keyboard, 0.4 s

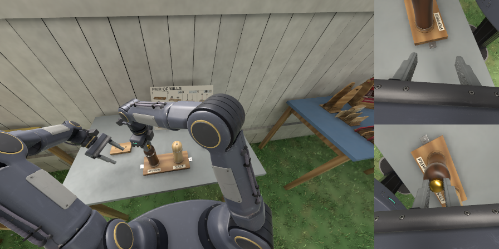R -190 511 331, 0 100 0, 19 0 98, 23. L -351 569 317, 70 70 -12, -17 0 -98, 67. Base. Camera 697, 0 73 68, 100 0 0

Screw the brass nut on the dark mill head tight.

R> w1 e2 z11
